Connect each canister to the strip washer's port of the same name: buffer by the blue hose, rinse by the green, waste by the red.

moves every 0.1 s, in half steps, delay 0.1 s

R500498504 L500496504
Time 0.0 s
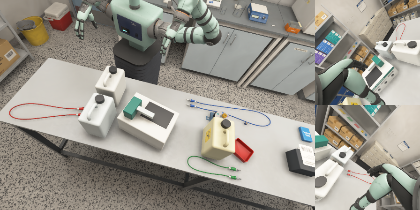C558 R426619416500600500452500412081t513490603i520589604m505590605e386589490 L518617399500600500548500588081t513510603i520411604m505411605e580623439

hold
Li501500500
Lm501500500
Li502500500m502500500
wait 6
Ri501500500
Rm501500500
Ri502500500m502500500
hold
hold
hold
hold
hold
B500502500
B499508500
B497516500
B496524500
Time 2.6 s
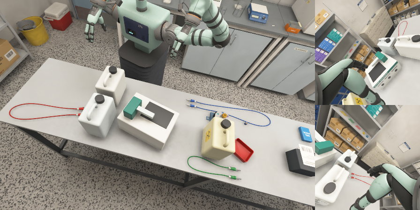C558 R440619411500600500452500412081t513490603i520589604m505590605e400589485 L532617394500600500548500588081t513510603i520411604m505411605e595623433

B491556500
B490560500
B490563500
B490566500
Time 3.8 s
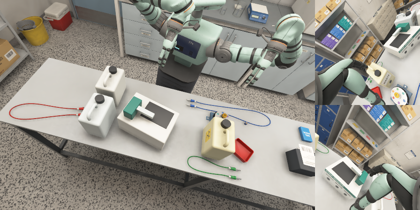C558 R520619382500600500452500412081t513490603i520589604m505590605e479589457 L612617365500600500548500588081t513510603i520411604m505411605e674622405

B493544500
B494538500
B495531500
B496524500
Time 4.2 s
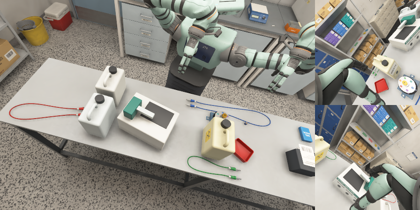C558 R539619376500600500452500412081t513490603i520589604m505590605e498589450 L632617358500600500548500588081t513510603i520411604m505411605e693622398

B498516500
B499508500
hold
hold
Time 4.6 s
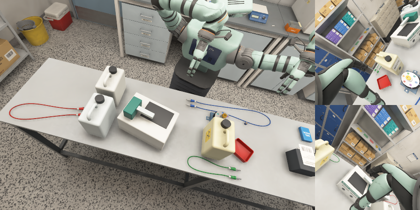C558 R547619373500600500452500412081t513490603i520589604m505590605e505589447 L639617356500600500548500588081t513510603i520411604m505411605e700622395

hold
hold
hold
hold
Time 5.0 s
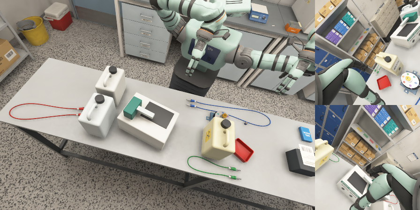C558 R546619373500600500452500412081t513490603i520589604m505590605e506589447 L638617356500600500548500588081t513510603i520411604m505411605e700623395

hold
hold
hold
hold
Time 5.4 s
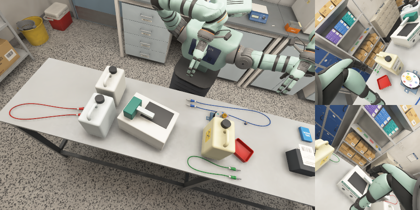C558 R546619373500600500452500412081t513490603i520589604m505590605e506589447 L639617356500600500548500588081t513510603i520411604m505411605e700623395

L502498502
L509500495502502502500
L518502484504506504500
L525508473505512507500e505530489
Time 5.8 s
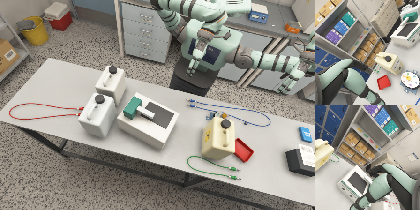C558 R546619373500600500452500412081t513490603i520589604m505590605e506589447 L639617355499600501549500587081t513510603i520411604m505411605e701623395

L531516461507518511500e504542480
L528524449507524513500e499550472
L521536438509530513500e490554463
L506550432507538513500e479558453
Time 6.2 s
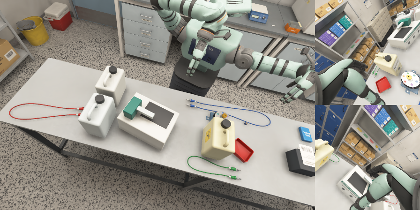C558 R546619373500600500452500412081t513490603i520589604m505590605e506589447 L645621346492599507560499580081t513510603i520411604m505411605e701632391

L480558427505544513500e463556439
L452560428503550512500e447546432
L425558433497556510500e432538430
L404554443491558505500e418528428
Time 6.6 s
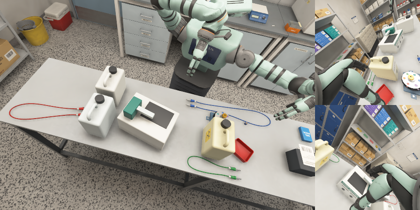C558 R547619373500600500452500412081t513490603i520589604m505590605e506589447 L641634330486598516583503555081t513510603i520411604m505411605e693643379

L386538455488558503500e409504433
L381530468486556498500e406490443
L385516481482552496500e409480455
L396506490480546496500e419472469
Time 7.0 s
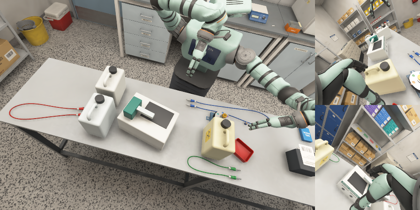C558 R546619373500600500452500412081t513490603i520589604m505590605e506589447 L618645318491599515599507513081t513510603i520411604m505411605e674644364

L414500496481538494500e428472478
L436494501483528494500e443474485
L457492503488518497500e461480491
L477494503494510497500e474488495
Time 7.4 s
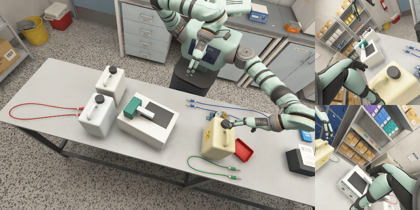C558 R546619373500600500452500412081t513490603i520589604m505590605e506589447 L598646316499600503598501482081t513510603i520411604m505411605e658638359

L492496503
hold
hold
hold
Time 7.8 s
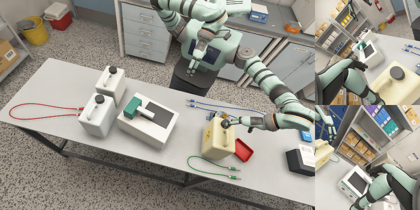C558 R546619373500600500452500412081t513490603i520589604m505590605e506589447 L595645316500600501597500478081t513510603i520411604m505411605e655636358

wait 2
L499496506
L499494508
L499494506
hold
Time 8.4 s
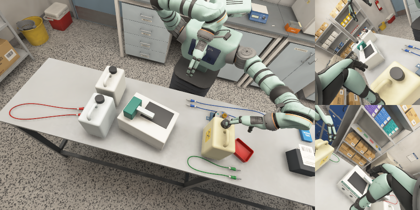C558 R546619373500600500452500412081t513490603i520589604m505590605e506589447 L595645316500600501598500478081t513510603i520411604m505411605e656636358

hold
L500508504498500502500t500499500i500504501m500502500
L500520504t500493501i500510501m500507500
L500524504498500500500t500488501i500514501m500512500
L500522502t500485501i500512500m500512500
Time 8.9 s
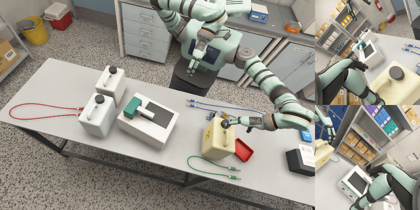C558 R546619373500600500452500412081t513490603i520589604m505590605e506589447 L595647316500600500598500478081t513508604i520416605m505413605e657638358

L500516504t500487500i500511500m500512500
L500510504t500490500i500504500m500511500
L500504504i500504500m500505500
Lt500498500i500501500m500501500
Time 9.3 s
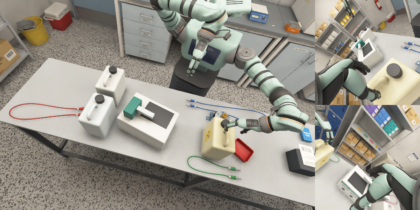C558 R546619373500600500452500412081t513490603i520589604m505590605e506589447 L595652316500600499598500478051t513492605i520430606m505428605e659641359

Lt500489499i500506499m500504499
Lt500499500i500501500m500502500
L500500502t500491499i500505499m500506499
L498518496t500504500i500498500m500499500
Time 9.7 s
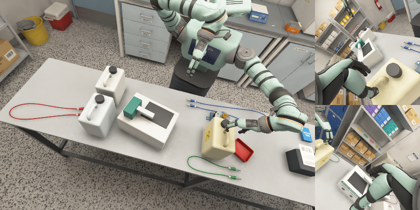C558 R546619373500600500452500412081t513490603i520589604m505590605e506589447 L595652316500600499598500478040t513485604i520434605m505432605e659641359

L497540490t500504500m500499500
L497548492502500500500
L498546498
L498534502
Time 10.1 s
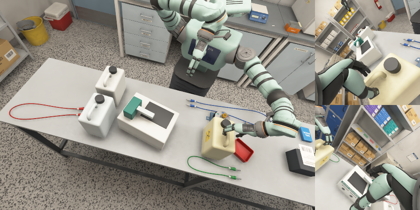C558 R546619373500600500452500412081t513490603i520589604m505590605e506589447 L595660314500600500598500478043t513488604i520432605m505432605e659645358

L500518504
L500506504
hold
hold
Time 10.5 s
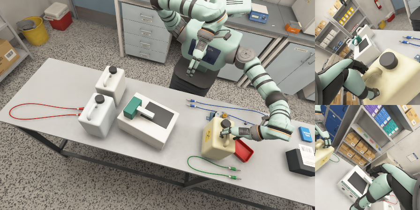C558 R546619373500600500452500412081t513490603i520589604m505590605e506589447 L595666314500600500597501478044t513489604i520432605m505432605e660649358

Lt500497500i500503500m500502500
Lt500495500i500505500m500505500
Lt500495500i500505500
Lt500495500i500505500m500504500
Lt500496500i500504500m500504500
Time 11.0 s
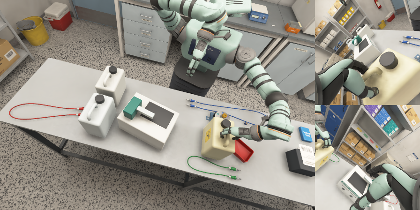C558 R546619373500600500452500412081t513490603i520589604m505590605e506589447 L595666314500600500597501478037t513485604i520436605m505436605e660649358

Lt500496500i500504500m500504500
Lt500496500i500504500m500504500
Lt500496500i500504500m500504500
Lt500496500i500504500m500504500
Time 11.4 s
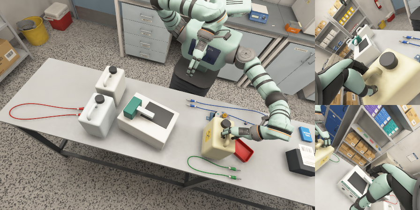C558 R546619373500600500452500412081t513490603i520589604m505590605e506589447 L595666314500600500598501478028t513481604i520441605m505441605e660649358

Lt500496500i500504500m500504500
Lt500496500i500504500m500504500
Lt500496500i500504500m500504500
Lt500496500i500499500m500504500
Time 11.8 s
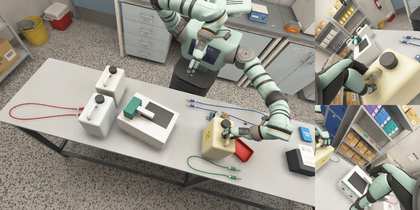C558 R546619373500600500452500412081t513490603i520589604m505590605e506589447 L595666314500600500598501478019t513476604i520445605m505445605e660649358

Lt500496500i500499500m500504500
Lt500496500m500504500
Lt500496500m500505500
Lt499496500m500499500
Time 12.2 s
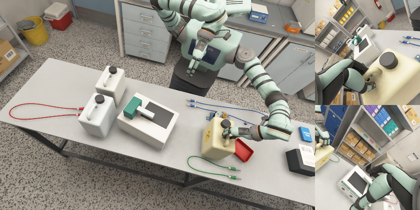C558 R546619373500600500452500412081t513490603i520589604m505590605e506589447 L595666314500600500597500478012t513472604i520445605m505449605e660649358

Lt499496500
Lt500496500
Lt500495500
Lt500498500i500501500m500501500
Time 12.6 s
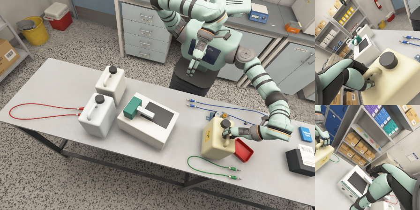C558 R546619373500600500452500412081t513490603i520589604m505590605e506589447 L595666314500600500598500478008t513467605i520444605m505449605e660649358

Lt501489495i499507498m500507497
Lt504474485i498516495m499515493
Lt507463471i497523490m498521487
Lt507467472i497523489m498520487
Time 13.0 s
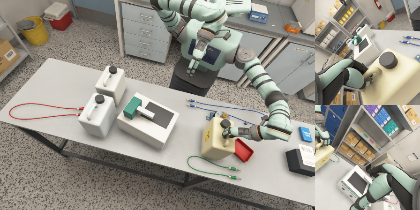C558 R546619373500600500452500412081t513490603i520589604m505590605e506589447 L595666314500600500597500478000t514458601i520447605m505452604e659649358

Lt506469473m499517489
L502490504498500500500t506470475
Lm499516491
hold
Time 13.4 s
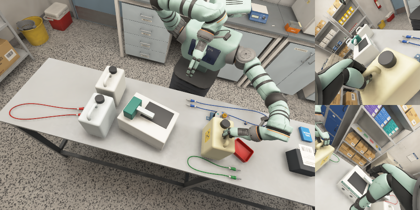C558 R546619373500600500452500412081t513490603i520589604m505590605e506589447 L595667314500600500597500478000t514455600i518449604m505456602e660649358

Lt506470475
hold
hold
L503488510
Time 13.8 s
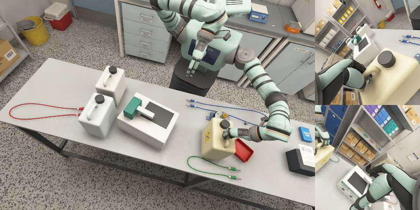C558 R546619373500600501452500412081t513490603i520589604m505590605e506589447 L595667313500600500598500478000t514455600i517449604m504456602e660649358

L506482519
L507478529
L508476533t505470475i499522489
L508476535
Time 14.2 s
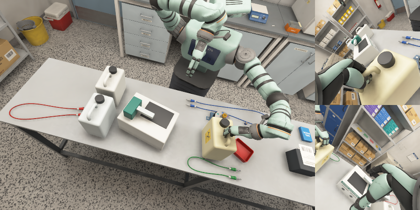C558 R546619373500600500452500412081t513490603i520589604m505590605e506589447 L595665316501600500598499478000t514455600i517449604m504457602e662648359

L508476533m500513492
L508474531
L505472529
L503468527
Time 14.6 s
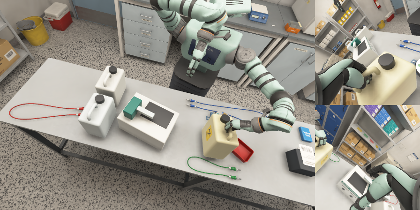C558 R546619373500600500452500412081t513490603i520589604m505590605e506589447 L597662321501600500598499478000t514455600i518449604m504458601e666647361

L499466526500500502500t507469473i498521490m500514491
L493462525500494504500
L477466526500486504500
L461460526500478502500
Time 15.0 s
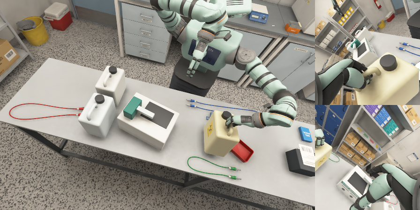C558 R546619372500600501452500412081t513490603i520589604m505590605e506589447 L597660325501600499598499480000t514455600i520450604m504458601e669646362

L455466523502474502500
L457480521502474504500
L472492515500482502500
L491496509500492502500
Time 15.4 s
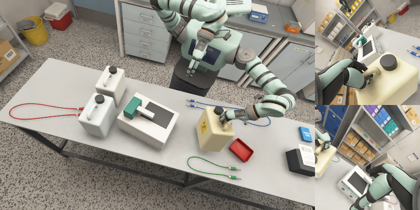C558 R546619373500600500452500412081t513490603i520589604m505590605e505589447 L588657329500600500600500498000t515455600i520450604m504459601e667644361

L501498508
L503500506
L502498504
L500498504
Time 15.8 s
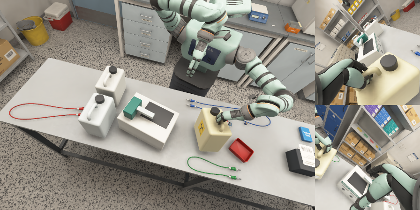C558 R546619373500600501452500412081t513490603i520589604m505590605e506589447 L587661329500600500600500502000t515455600i520450604m504459601e668646361

L496496500
L497494492
L500496486
L500496482
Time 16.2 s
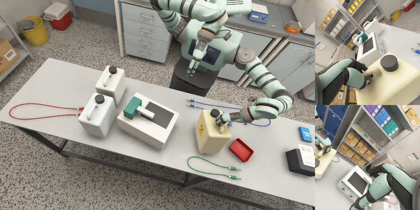C558 R546619373500600500452500412081t513490603i520589604m505590605e506589447 L587663328500600500600500502000t514455600i520451603m504459601e667647361

L498500482
L498498482
L498496482
L498494484
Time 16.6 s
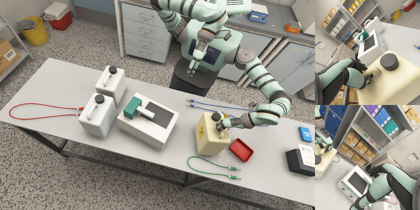C558 R546619373500600501452500412081t513490603i520589604m505590605e506589447 L587665322499600500600501502000t514455600i520451603m504459601e665649360

L499492488
L501488494
L500486500
L500494504t504475482i496514494m499511493
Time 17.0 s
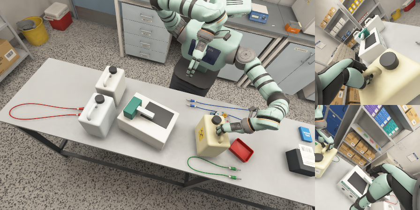C558 R546619373500600500452500412081t513490603i520589604m505590605e506589447 L587666318500600501600500501000t514455600i521452603m504459601e663649359

Lt501491495i499505498m500504498
Lt500501500i501500500m500499500
Lt500502500i501500500
L499492508t500502500i500499500m500499500
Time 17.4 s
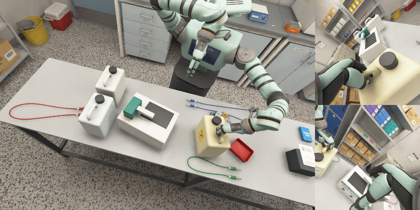C558 R546619373500600500452500412081t513490603i520589604m505590605e506589447 L587666318499600500600501502000t514455600i520450604m505458602e662649359

Lt500502500i500499500m500499500
Lt500508501i501494500m500494500
Lt499522503i500485501m500485502
Lt499531503i501477500m500476501
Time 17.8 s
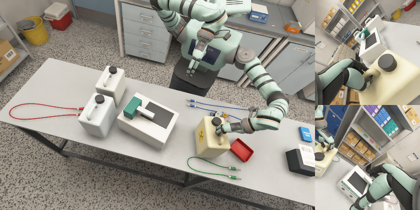C558 R546619373500600500452500412081t513490603i520589604m505590605e506589447 L587666318499600500600501502000t514460601i521447604m505453603e662649359

Lt499524503i499484501m500474501
Li499494500m501488501
Li499502501m501499501
L500494504i500504500
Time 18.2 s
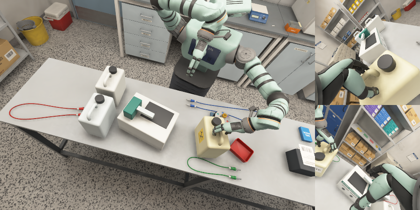C558 R546619373500600500452500412081t513490603i520589604m505590605e506589447 L587666318499600500600501502048t513488604i521427605m505427604e662649359

L500474504i500504500m500503500
L500454504i500502500
L500438504
L500434504
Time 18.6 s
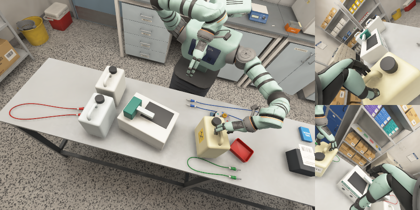C558 R546619373500600500452500412081t513490603i520589604m505590605e506589447 L587661318499600500600501502046t513490605i520432605m506431605e661647359

L500446504
L500464504
L500480504
hold
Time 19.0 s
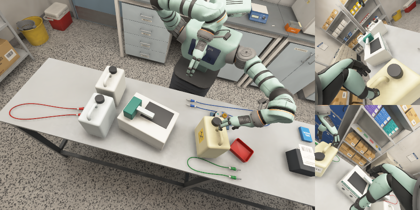C558 R546619373500600500452500412081t513490603i520589604m505590605e506589447 L587650318499600500600501502046t513490605i520432605m505432605e659641359

hold
L504478498498494500500t500497500i500503500m500502500
L511462491498486500500t500495500i500505500m500505500
L518464484498478498500i500505500
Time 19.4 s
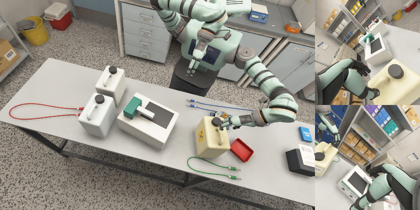C558 R546619373500600500452500412081t513490603i520589604m505590605e506589447 L588648318499600499600501503045t513489605i520432606m505432605e659639359

L525472475498470498500t500496500i500506500m500505500
L532484469496466500500t500496500m500505500
L536492466496466500500t500496500
L536496464496466500500t500488498i499506499m500505499
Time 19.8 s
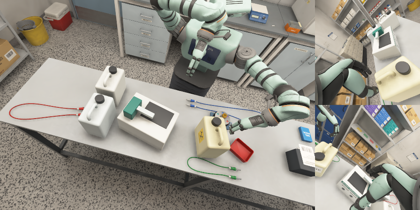C558 R546619373500600500452500412081t513490603i520589604m505590605e506589447 L593643312501600498597500525033t513484605i520439606m505438605e661635360

L534496466496464498500t500499500i500501500m500501500
L536496466496464498500t500501500
L536496466496464498500
L534496466496464498500
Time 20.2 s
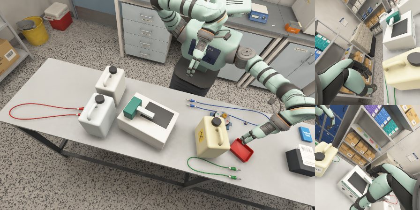C558 R546619373500600500452500412081t513490603i520589604m505590605e506589447 L602643303502600496587500550026t513479604i520442605m505441605e665634361

L534500466496466498500
L532516469496468498500
L527532475498468498500
L520556480498472498500
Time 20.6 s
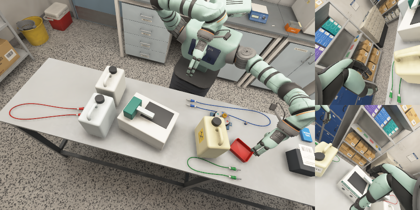C558 R546619373500600500452500412081t513490603i520589604m505590605e506589447 L609645294505600495570500571028t513481604i520441605m505441605e666634362

L516580486498476498500
L513592489498478498500
L511596491498480498500
L511598491498480498500
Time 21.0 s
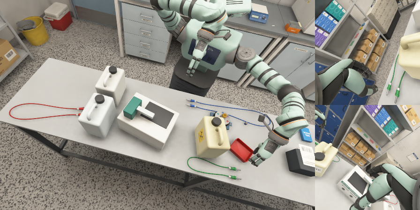C558 R546619373500600500452500412081t513490603i520589604m505590605e506589447 L614662290507600496555499584028t513481604i520441605m505441605e671640363

L511598491498480498500
L509594493498482498500
L507588495498484498500
L504576496500490500500
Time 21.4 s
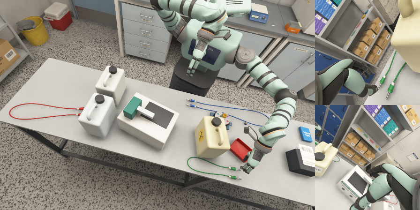C558 R546619373500600500452500412081t513490603i520589604m505590605e506589447 L616684287510599496542499591028t513481604i520441605m505441605e673648364

L502562500500496500500
L500542502
L500522502
L500508504
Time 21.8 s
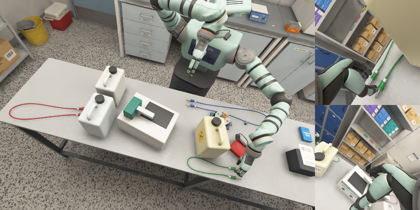C558 R546619373500600500452500412081t513490603i520589604m505590605e506589447 L617699286510599497537499593028t513481604i520441605m505441605e673655364

L500498504
hold
hold
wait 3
L500494502
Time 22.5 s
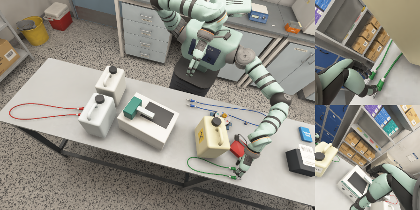C558 R546619373500600500452500412081t513490603i520589604m505590605e506589447 L617701286510599497537499593028t513481604i520441605m505441605e673655364

hold
hold
hold
L499508510500496500500
L498518516498494500500
